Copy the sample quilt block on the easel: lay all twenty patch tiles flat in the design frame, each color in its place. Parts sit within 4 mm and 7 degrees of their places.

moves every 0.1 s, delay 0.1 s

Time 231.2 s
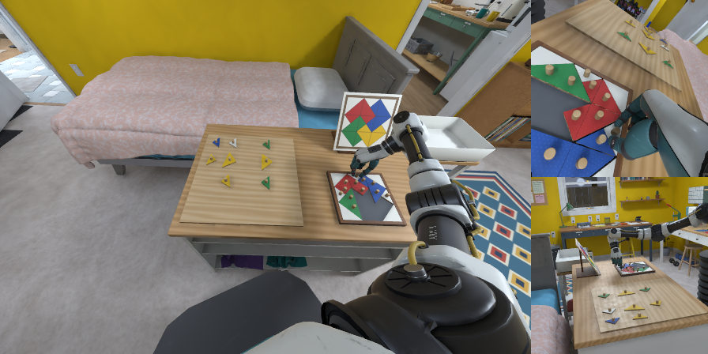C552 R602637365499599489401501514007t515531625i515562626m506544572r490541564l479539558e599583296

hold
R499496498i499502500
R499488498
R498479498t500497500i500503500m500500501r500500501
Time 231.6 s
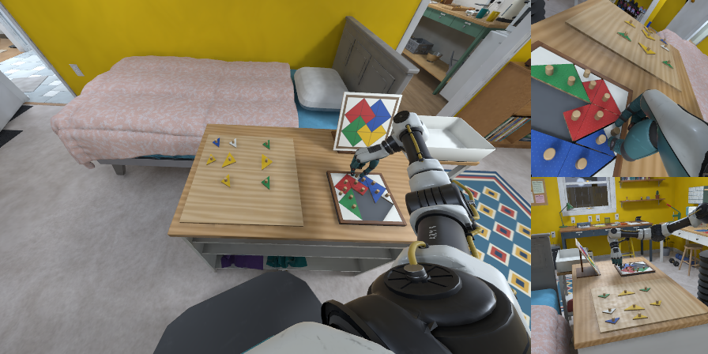C552 R602636365499599489401501514009t515530625i515564626m506544572r490541564l479539558e599583296

R493475500501500500500m500500502l500500501
R486477503502500500500t500498500i500501500r500500502l500500502
R474484509503500500500
R463490515504500500500m500500501r500499501
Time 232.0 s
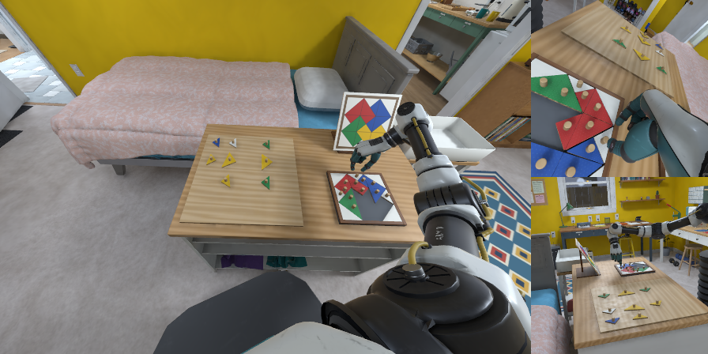C552 R598628366500600490401501514013t515527625i515566626m506544573r490541565l478539559e602580295

R451495521506500500500
R444497525507500499500
R439498526507500499500
R439498526507500499500
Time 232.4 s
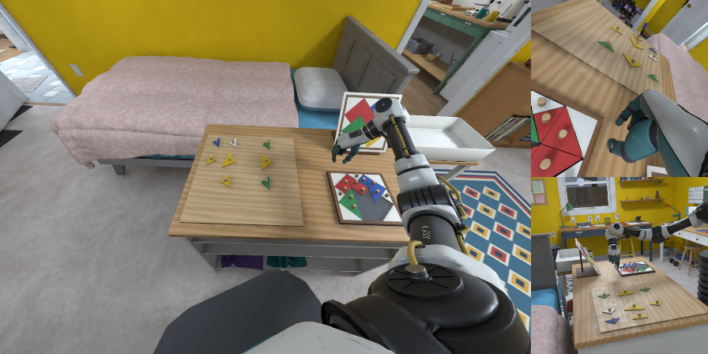C552 R579627376501600498401501514013t515527625i515566626m506544574r490540566l478539559e596586297

R439498526507500499500
R440498527507499499500
R439498527507499499500
R439498526508500499500
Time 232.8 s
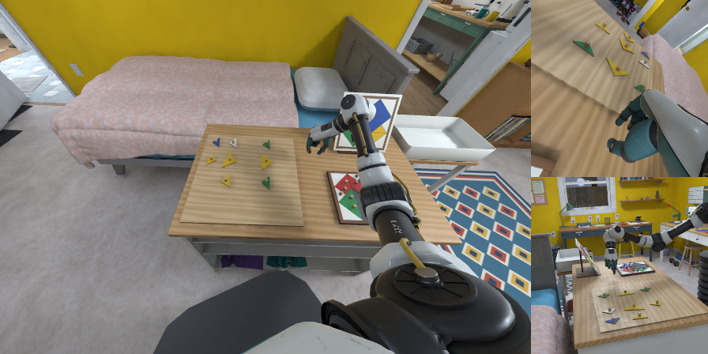C552 R555627388502600507401501513013t515527625i515566626m506544574r490540566l478539559e579594306

R440498526508500499500
R440498526508500499500
R440498526507499499500
R441499526507500499500
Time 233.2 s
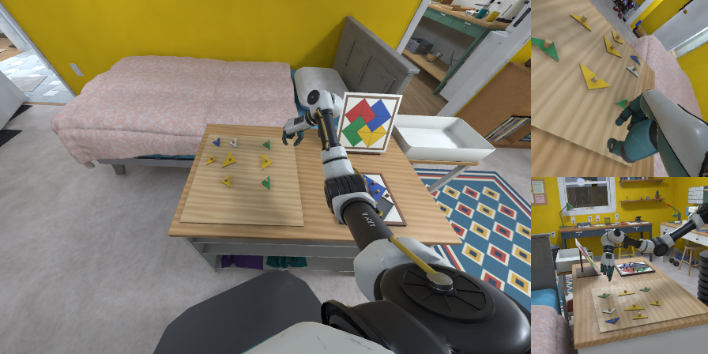C552 R531627399503599517401501514013t515527625i515566626m506544574r490540566l478539559e557596313

R448498523507500499500
R458500518506500499500
R472506512
R482512506503500500500
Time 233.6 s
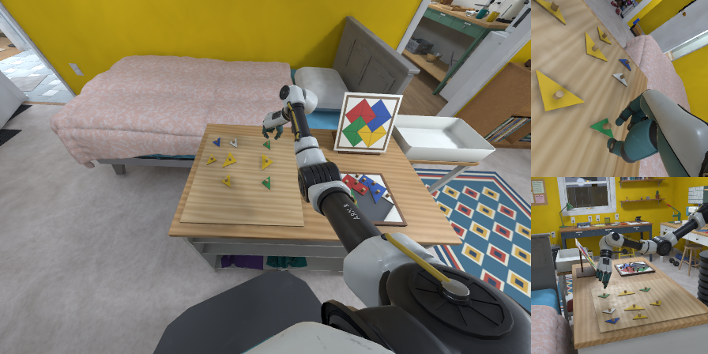C552 R512627409504597524401501513013t515527625i515566626m506544574r490540566l478539559e539590318

R492510502
hold
hold
hold
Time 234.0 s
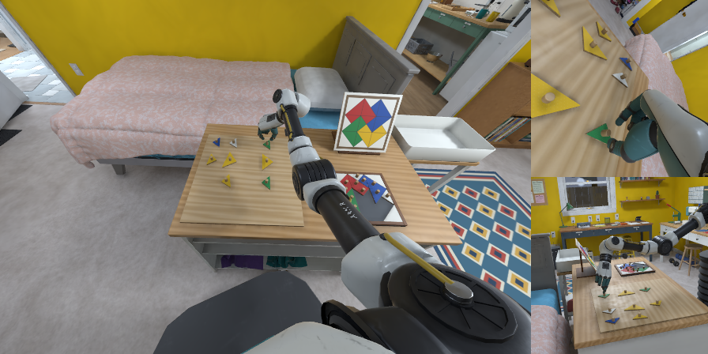C552 R509631410504597526401500513013t515527625i515566626m506544574r490540566l478539559e535589319

hold
R501504498
R501510498
R501513498
R499509498t500506500i500494500
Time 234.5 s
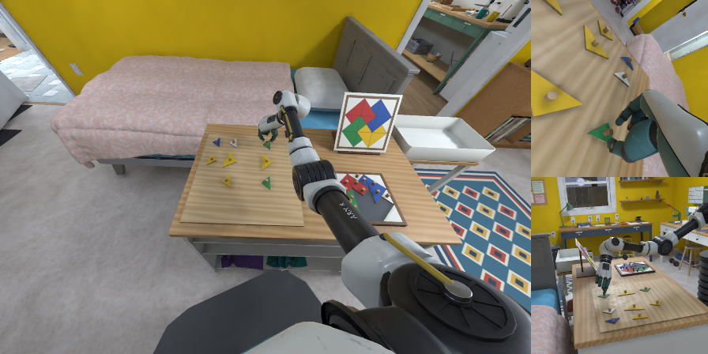C552 R510633410504597526401501513013t515527625i515566626m506544574r490540566l478539559e536589319

R499504498
R499500498t500506500i501493500
Rt500506500i501493500
Rt500505500i501493500
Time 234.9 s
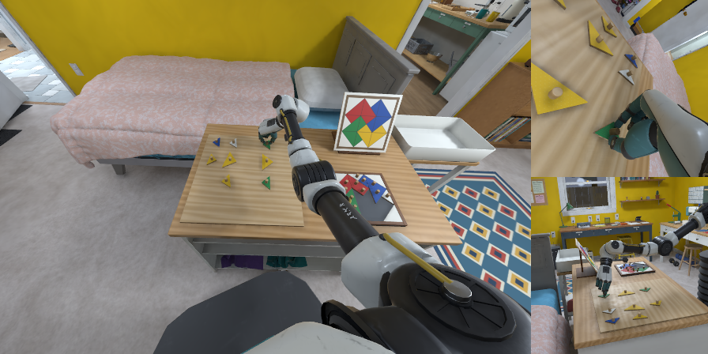C552 R510636410504597526401500513004t515533625i515560626m506544574r490540566l478539559e535590318

Rt500502499i500496499
R500497498t500503498m500500499r500500499l501500499
R500491498m500500498
R501483498500501500500r500501498l500500498
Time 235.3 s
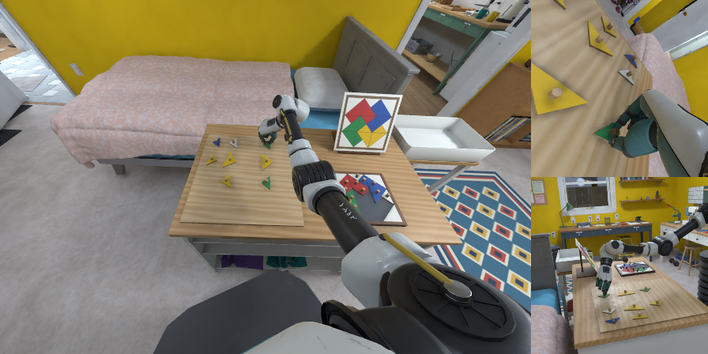C552 R510636410504597526401500513002t515534625i516557626m506544574r490540566l479539559e535590318

R504478497500504500500m500500498
R511478494500508500500
R523481490500516500500
R535484487500525500500
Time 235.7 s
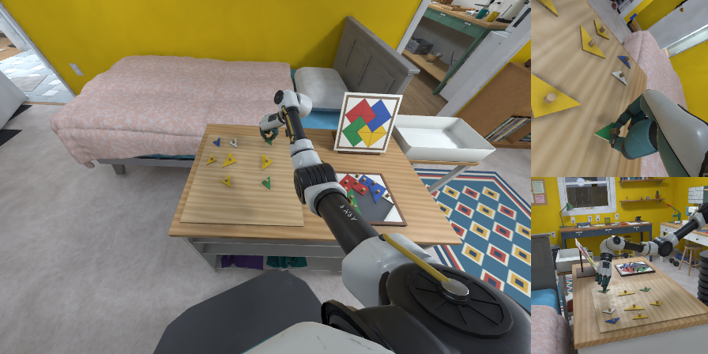C552 R512630409505597526402500518002t515534624i516558626m506544572r490541564l478539557e537592317

R547491482500535500500
R554495480500541500500
R558498479500543500500
R559498479500544500500
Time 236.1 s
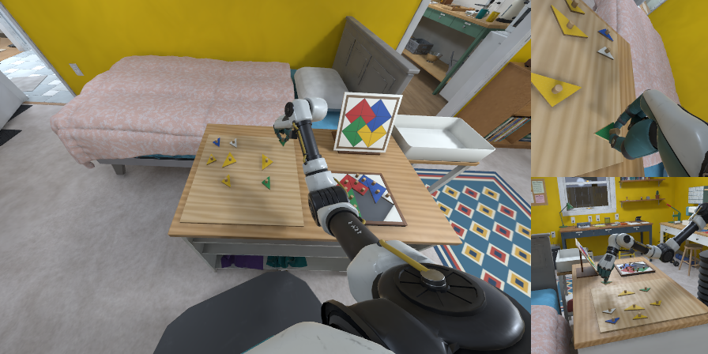C552 R529626403515597521419500558002t515534624i516558626m506544572r490541564l478539557e550606307

R560499479500545500500
R561499479500545500500
R561498480500544499500
R561498480499544499500
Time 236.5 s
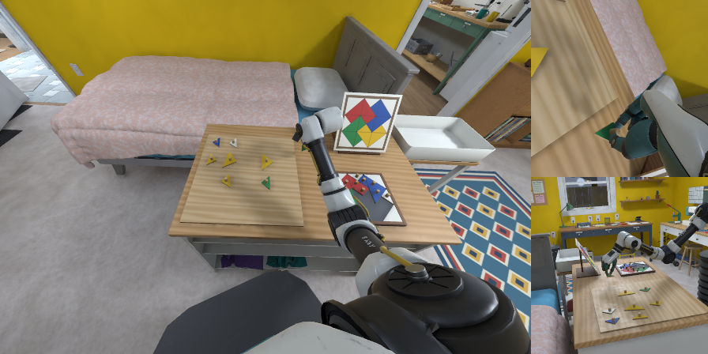C552 R553626395524597509466499594002t515534624i516558626m506544572r490541564l478539557e564612297

R561498480499545499500
R562499480499545499500
R563498479500545499500
R563498479500545499500
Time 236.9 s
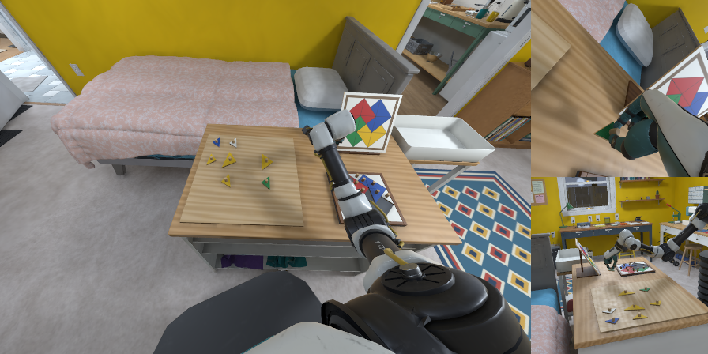C552 R578625386525597493527500596002t515534624i516558626m506544572r490541564l478539557e574610294

R563498479499544500500
R563498479499544500500
R563498478499545499500
R561498478499544499500
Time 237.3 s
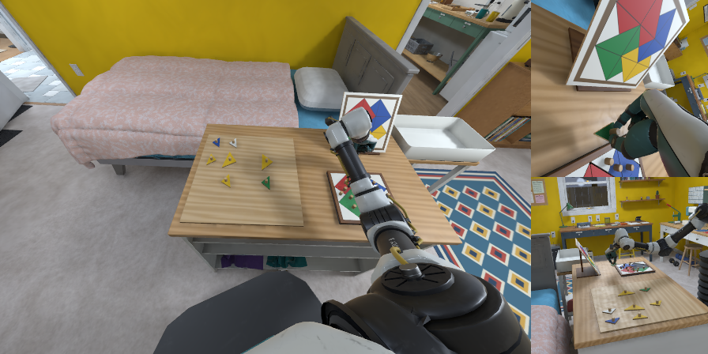C552 R602625378516597481577500564002t515534624i516558626m506544572r490541564l478539557e582604295

R555498480499539499500
R544498483500532500500
R531499487500522500500
R518499492500514500500
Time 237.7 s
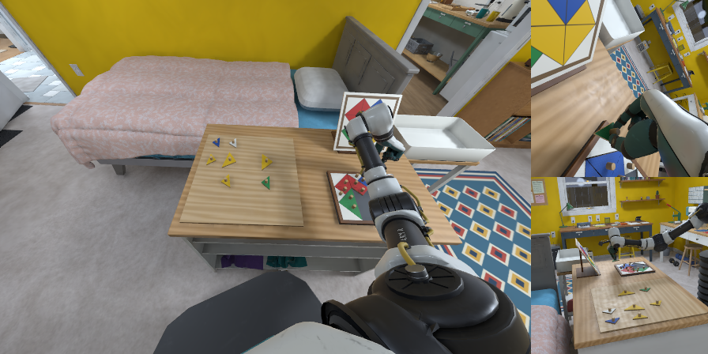C552 R623625370504597475599500516002t515534624i516558626m506544572r490541564l478539557e585596300

R508498496
hold
R500498498
hold
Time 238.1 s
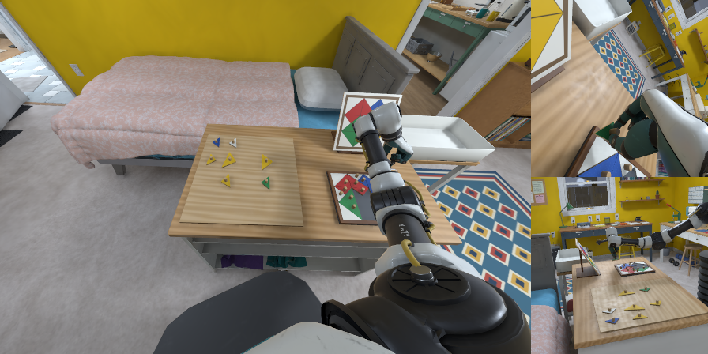C552 R629625369501597474600500503002t515534624i516558626m506544572r490541564l478539557e585593302

hold
B501503499
B504512494
B508524487
B513537481
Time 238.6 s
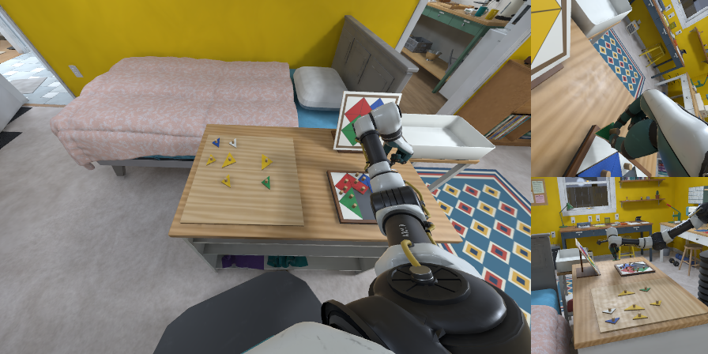C552 R628626369501597474600500503002t515534624i516558626m506544572r490541564l478539557e584593302

B517548476
B520556472
B521560469
B522563467
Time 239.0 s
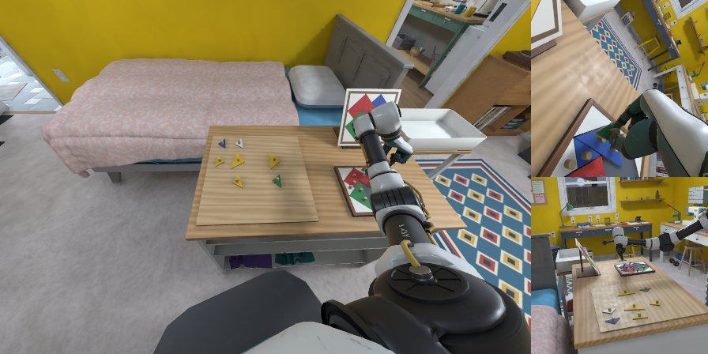C552 R628625369501597474600500504002t515534624i516558626m506544572r490541564l478539557e587594303

B522560468
B520556471
B517548475
B513539480
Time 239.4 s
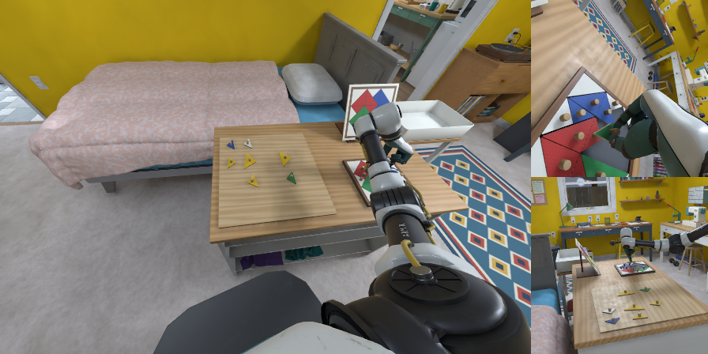C552 R629625369501597474600500503002t515534624i516558626m506544572r490541564l478539557e588593303

B509527486
B505513493
hold
hold
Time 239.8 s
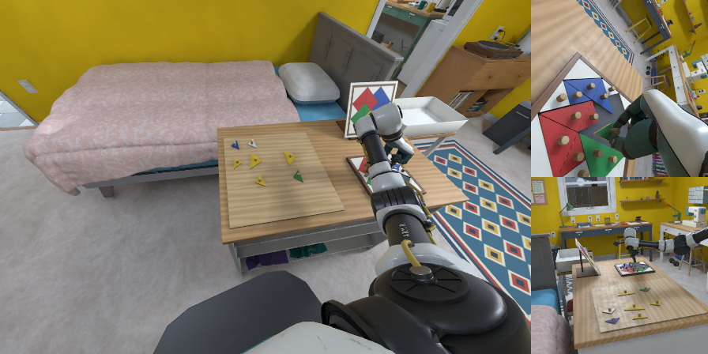C552 R630625369501597474600500503002t515534624i516558626m506544572r490541564l478539557e586593302

hold
hold
hold
hold
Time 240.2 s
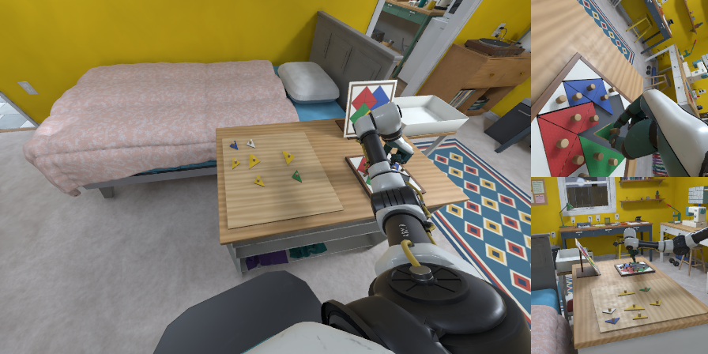C552 R628625369501597474600500503002t515534624i516558626m506544572r490541564l478539557e585593302

hold
hold
hold
hold
